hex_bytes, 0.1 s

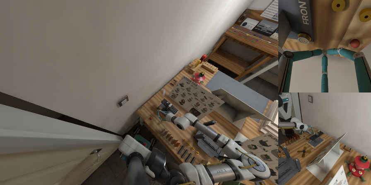R 196 943 270, -43 74 52, -88 -23 -41, 11, tips 0 -13 199, 12 7 199, -8 5 198. Base. Camera 1024, -1 88 47, 100 1 0

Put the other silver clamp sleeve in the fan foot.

7B27BB76E8E48AC6BAFFF8008008007EE7F97FA81A7EB7F2800800800
